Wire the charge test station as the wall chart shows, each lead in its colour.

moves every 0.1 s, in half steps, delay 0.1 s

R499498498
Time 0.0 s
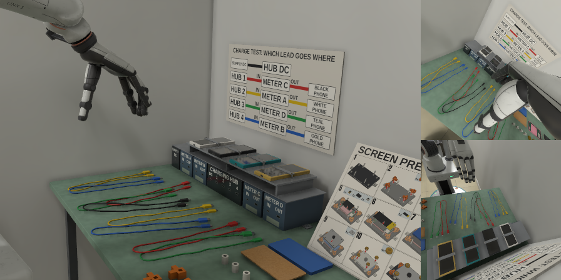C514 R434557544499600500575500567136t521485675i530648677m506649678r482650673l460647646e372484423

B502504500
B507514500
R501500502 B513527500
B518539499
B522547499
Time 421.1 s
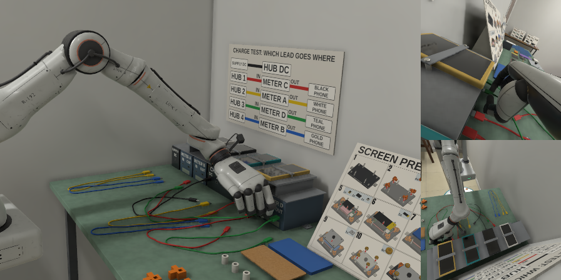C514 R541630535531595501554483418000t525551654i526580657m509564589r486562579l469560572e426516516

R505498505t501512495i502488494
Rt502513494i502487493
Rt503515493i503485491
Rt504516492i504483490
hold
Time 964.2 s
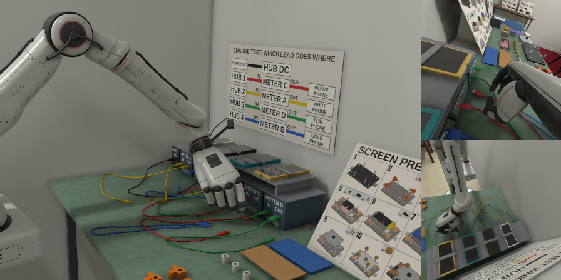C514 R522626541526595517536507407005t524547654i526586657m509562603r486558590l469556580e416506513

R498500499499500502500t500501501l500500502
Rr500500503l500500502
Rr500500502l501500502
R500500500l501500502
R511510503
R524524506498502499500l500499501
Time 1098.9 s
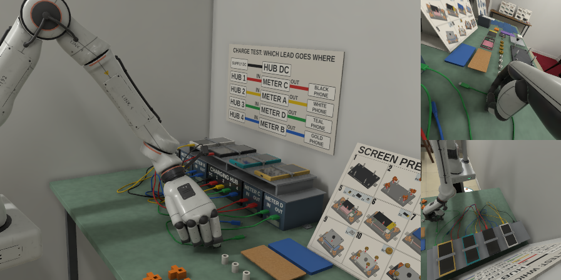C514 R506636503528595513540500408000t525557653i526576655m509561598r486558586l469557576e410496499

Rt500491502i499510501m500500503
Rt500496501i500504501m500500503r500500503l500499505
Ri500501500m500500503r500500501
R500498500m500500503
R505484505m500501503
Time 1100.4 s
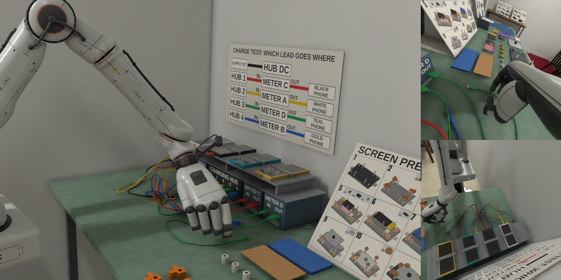C514 R512630508524597509536499407003t525549655i526585657m509562605r486557594l469555585e411498501

hold
hold
hold
hold
hold
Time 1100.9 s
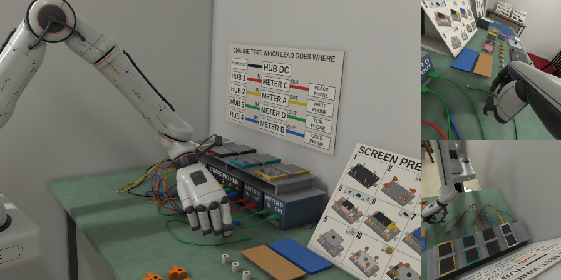C514 R512630508524597509536499407003t525549655i526585657m509562605r486557594l469555585e411498501

R523506500502490501500
R546512500504482501500
R549516499504480501500
R541516499502482499500
R525518499502488499500
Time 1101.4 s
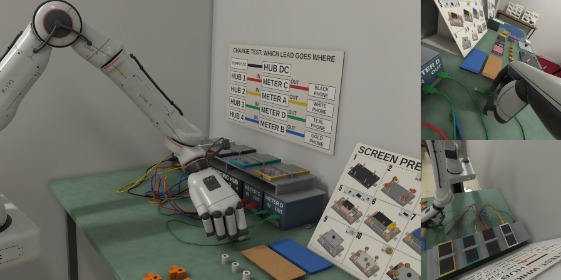C514 R522633508521597514548502412003t525549655i526585657m509562605r486557594l469555585e417501500

R508518500
R500510500
hold
hold
R498502501
Ri499499500
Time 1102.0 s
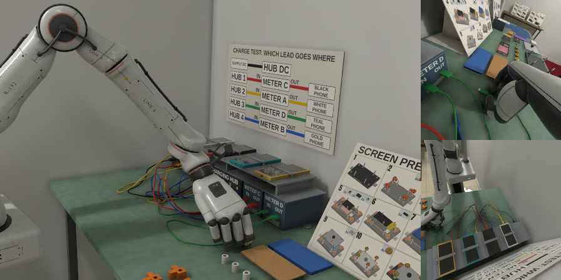C514 R523636508521596515550502413003t525549654i526584656m509562605r486557594l469555585e418502500

Rt500504500i500495500
hold
hold
Rt500503501i501496501
Ri501496501
Rt499503500i500496500
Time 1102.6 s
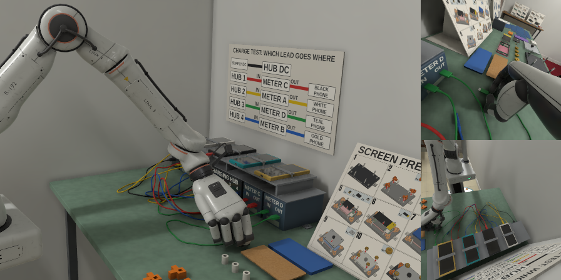C514 R523636509522596515550502413000t525553654i526579656m509562605r486557594l469555585e418502500

Rt500504497i500495496m500500498r500500498l501501499
Rt501511493i502489492m500499495r500500496l501501496
Rt503517490i504483489r500500496
Rm500500495r500500496l501501496
Rm500500495r500500496l501501496
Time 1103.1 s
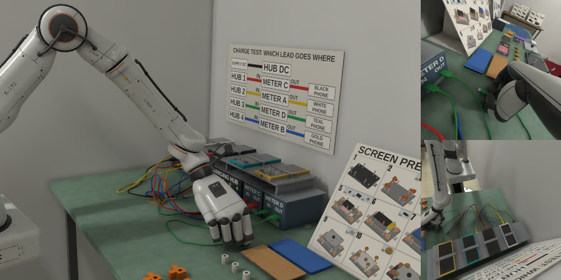C514 R523636509522596515550502413000t525554654i526579656m509561601r486557590l470556581e418502500

Rr500500496
R498496499m500500496r500501496l500501497
R498486499m500500496r500501496l500501497
R495474497501500496500t501516492i503484491m500500496r500501496l500501497
R491466496504500493500t501511495i503488493m500500496r500501496l500501497
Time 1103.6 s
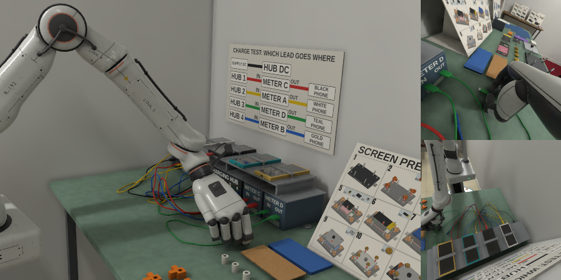C514 R523635508521597515550502413000t525554654i526579657m509562594r486558584l470558576e418502500

R491472496504500493500t500506498i502491495m500501496r499501496l500501497
Rr499502498
Rt500505498i501493496m500502498r499502499l500501499
Rr500502499
Rr500502499
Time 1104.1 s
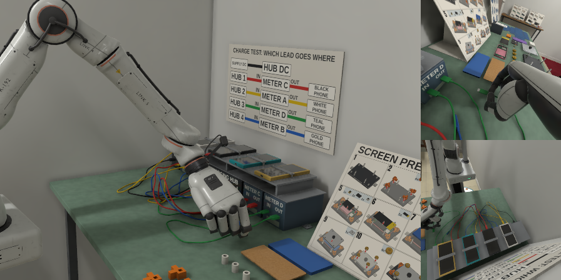C514 R522630508526595517550502413000t526558652i527576656m509563589r486560580l469559572e414499498

hold
hold
R487484506
R476470511i501492496
R466456518t500506498
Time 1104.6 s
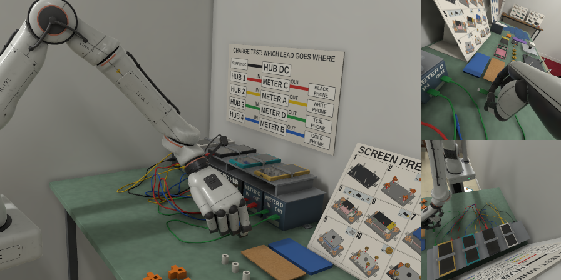C514 R520628509526595517550502413000t526558652i527576656m509564588r486561579l469560572e411497498

R459450524502498499500t500508497i502490494
R456446537t501510496i503488493
R457446545t501512495i503486492
R465450560501498502500t501513493i503484490
R471458568t500515492i501482489
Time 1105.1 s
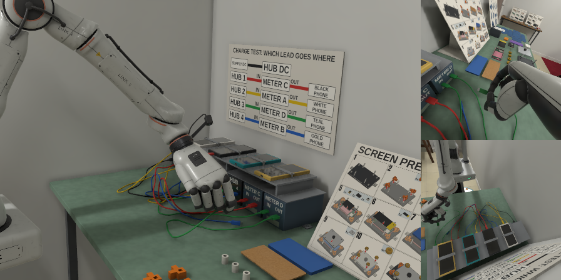C514 R510614519527595518551502414000t527559653i529576657m509564588r486561579l469560572e398490497

R477464575501496502500
R480468578t502516492
R483470580i503482488
R487474580501498502500
R498480582t501516491i503481488
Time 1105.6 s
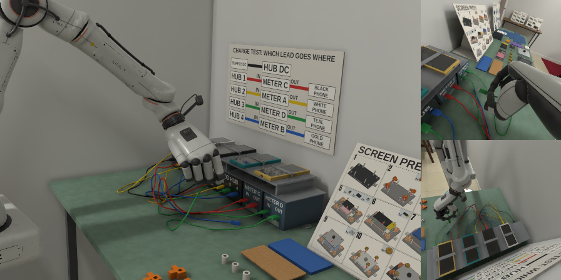C514 R504605540526595518552502415000t526559654i527576657m509564588r486561579l469560572e395491503

R509486583502496499500
R518494578
R523498575
R526502561t502517491
R524502547502498499500
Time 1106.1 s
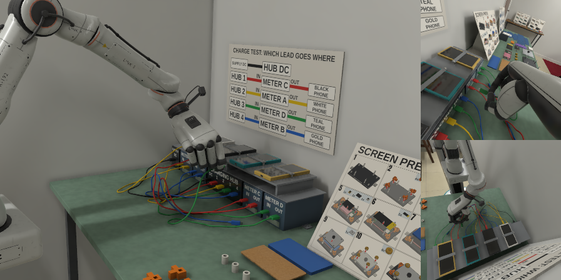C514 R507603560526595518553502416000t525559654i526575658m509564588r486561579l469560572e400496512

R523502531
R519500517
R512500507
Rt502515492i504482489
Rt501511495i503486492m500501499
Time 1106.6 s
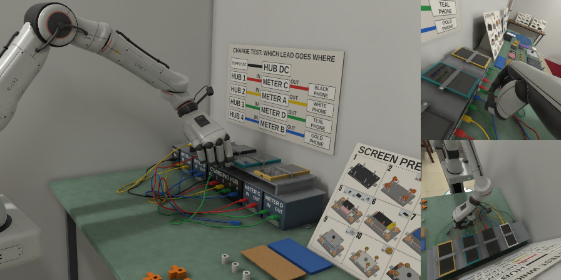C514 R513604568525595518554502416000t525559654i526575658m509564588r486561579l469560572e405501517

Rt500507496i502490494r499501499l500500499
hold
Rm500500501
R499496498t500508496l501500501
hold
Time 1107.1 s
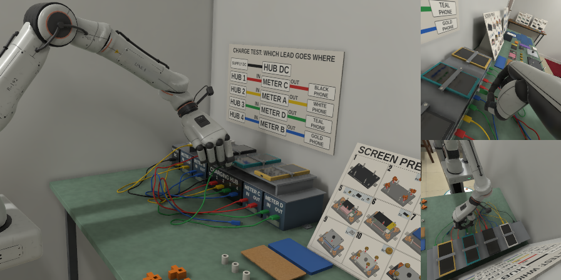C514 R513604568525595519554502416000t525558654i526575658m509565588r485562578l468560571e405501517

Rr500500501
R499498498
hold
hold
R501500498512500507500
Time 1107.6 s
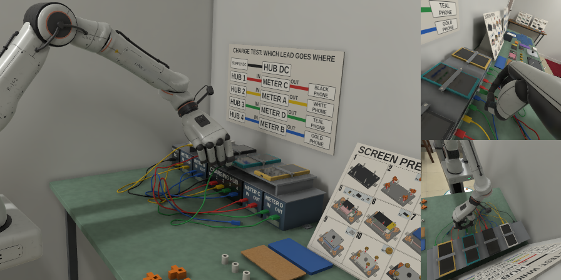C514 R513604568526595519554502416000t525558654i526575658m509565589r485562580l469560572e405501517

R503502495522502512500
R504500493527502513500t500509496i502489493
R503500495527502515500t501511495i503487492
R503500495527502515500t501513494i503486491
R505500496527502513500t501514492i503484489
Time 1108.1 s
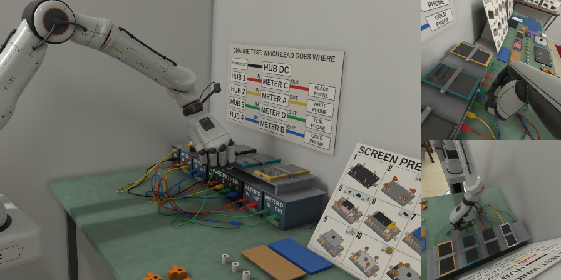C514 R514604569517592536552523417000t525558654i526575658m509565589r485562580l469560572e406499512

R503500497517500508500t500516491i502482488
Rt501517490i503480487
R497498497t500516491i502482488r500500499
Rt500511494i502486491m500500499l500500499
Rt500508496i502490494r500500498
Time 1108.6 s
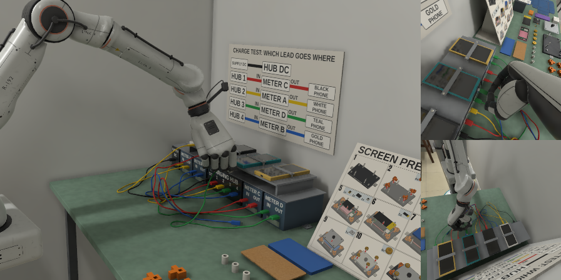C514 R514604569511588547549536421000t525559654i526575658m509565589r485562580l469560572e407498509

Rr500500499
Rl501500500
Rm500500501
hold
Rr500500501l501499501
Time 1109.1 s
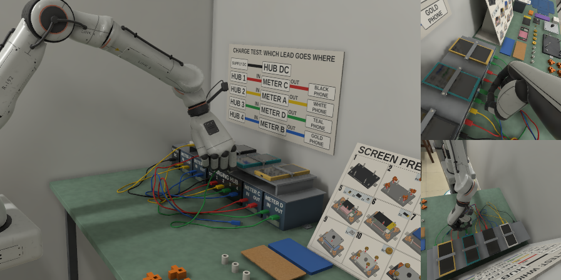C514 R514604569511588547549536421000t525558655i526575658m509565588r486561578l468560571e407498509

hold
hold
R501498502505500503500
R503496503510498506500
R502496501507498504500i503489493
hold
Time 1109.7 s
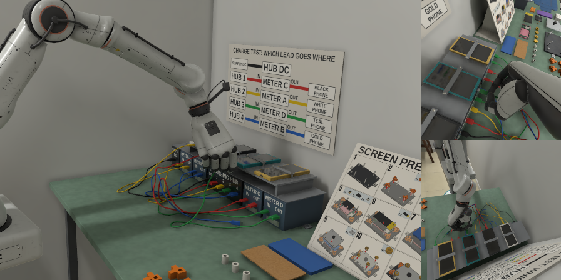C514 R514604570509586550549540422000t525558655i526575658m509565589r486561580l469559572e408498508

Rt500508496
hold
hold
R502498499t499510495i500488492
Rt499512494i500486491
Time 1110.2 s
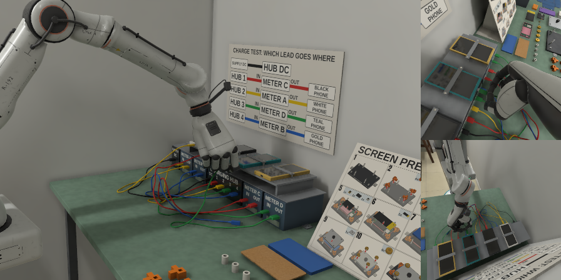C514 R514604570509586551549541423000t527558655i529575658m509565589r486561580l469559572e408498508

R502496501t500514493i502484490
Rt501512494i503486491
Rt501510495i503488493r500500499
Rt501511494i503486491
Rt501513493i503484490
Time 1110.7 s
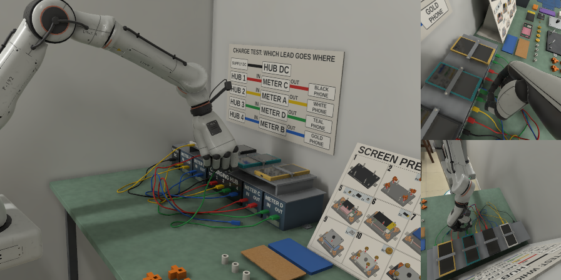C514 R515604570508586551549541423000t525559655i527575658m509565589r486561579l469559572e408498508

Rt501515492i502483489
Rt501515491i503483488r499500500
R500498500t501516491i503482488m500499501
R502498499
R502498501t502517490i504481487
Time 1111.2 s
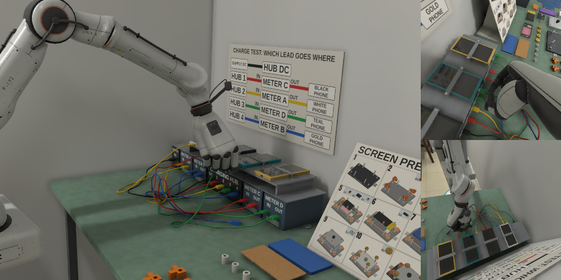C514 R515604570508586551549541423000t526559654i527575658m509564589r485561579l469559572e408498508

hold
R505498503t502518490
hold
Rm500500499
hold
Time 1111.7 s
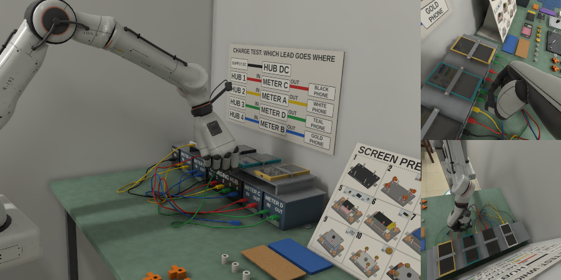C514 R515604570508586551549541423000t525559654i526575658m509564590r485561579l469559572e409499509

hold
R505496503
R505494503
R507494502
hold
R505496505
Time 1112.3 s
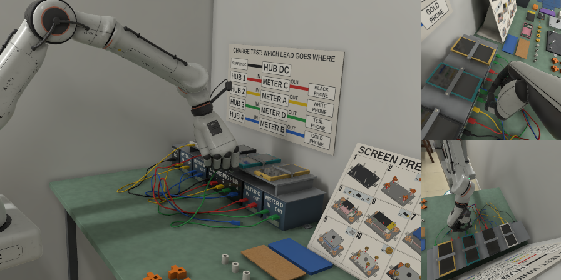C514 R516604570509586551549541423000t525559654i526575658m510564589r485561579l469559572e409499509

R505496505
hold
hold
R507498504
R508498506
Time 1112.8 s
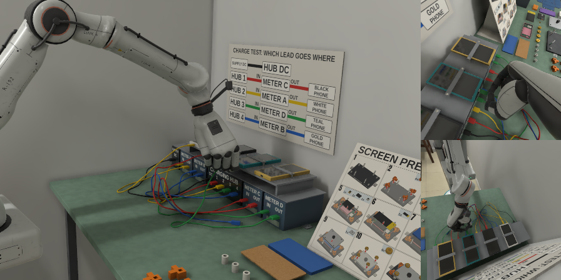C514 R516603570509586551549541423000t525559654i526575658m510564589r485561579l469559572e409499509

hold
hold
R507498504
hold
hold
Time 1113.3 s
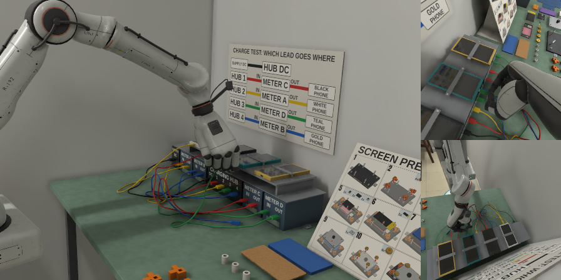C514 R516604570509586551549541423000t525559654i526575658m510564589r485561579l469559572e409499509

R508496506
R510496507
hold
Ri504481487
hold
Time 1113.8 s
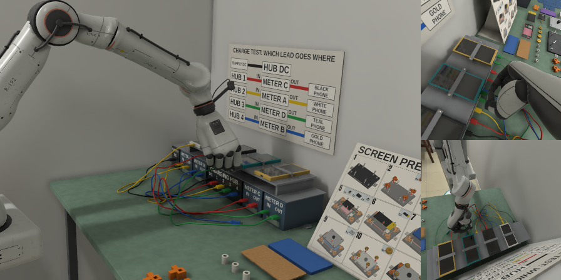C514 R517603571508586551549541423000t525560654i526575658m510564589r485561579l469559572e410500509

hold
hold
Rt501514492i503482488
Rt500511495i502486491m500501500
Rt500507496i502489493r500501499l500501500
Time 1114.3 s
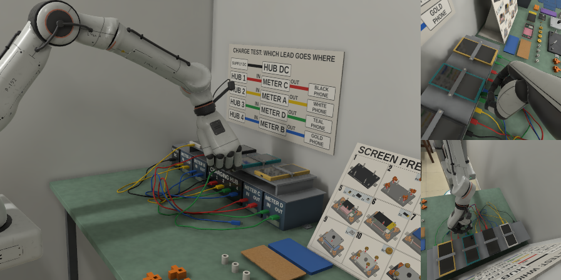C514 R517604572508586551549541423000t526560654i527575658m510564589r485561579l469559572e410500509

Rt500507497
Rt500509496i496489493l501500500
Rt501511495i500487492
hold
Rt501511494m500499501r500499501l501500501
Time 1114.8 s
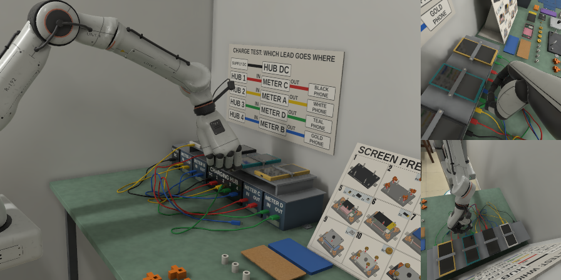C514 R517603572509586551549541423000t525560654i528574658m510564589r485562579l468560572e410500509

Rm500499502
Ri496489492m499500500r500500499l501500500
Rt500507496i496493494m500501496r500501497l500501497
Rt499503498i497496496m500501496
Rt500500499i501498497r500501498
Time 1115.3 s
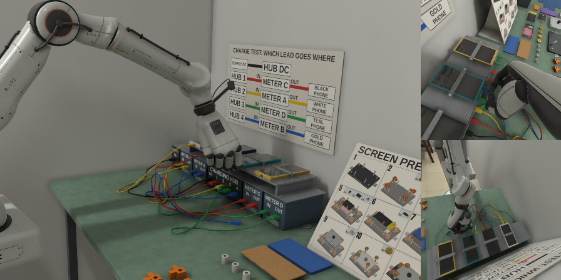C514 R517603572509586551549541423000t524560653i527574658m509564588r486561579l469560571e410500509

R487498489t500498500i500500498m500499501r500500501l500499501
R470496475t500493501i500506500m500497509r501496504l501498504
R458500460495496495500t499489501i499510500m500495513r500495515l502495509
R455508450487490489500t499490501i498510500m500499515r500497513l501497508
R456516446480484487500t500494501m499501510r500499509
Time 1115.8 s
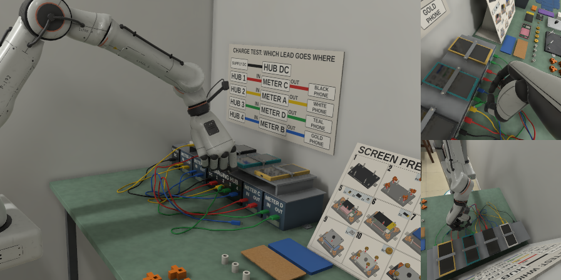C514 R512604567509586550551539423000t524553654i527581657m509561594r487558583l469557574e405496506

R459520443475482484500i499501500m499502506r500500503l500500502
R459524441472482483500t501500500r500500503l501500502
R459526441472482483500i500499500r499500502l501500502
R462522446477484484500t500501500m500500501l501500502
R466520453479486485500l500500503
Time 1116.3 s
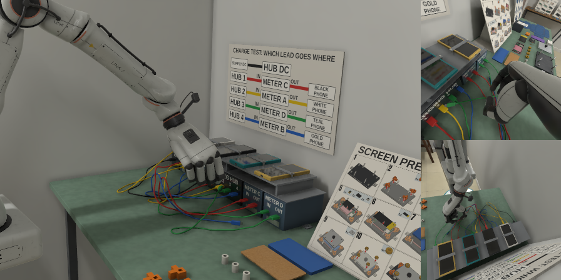C514 R501610550516594532567513427006t524547654i525586657m508562605r486557594l470556581e394490501

R477512469485490490500t500501500
R490506488l501500502
hold
hold
R516514518498486501500l500500501
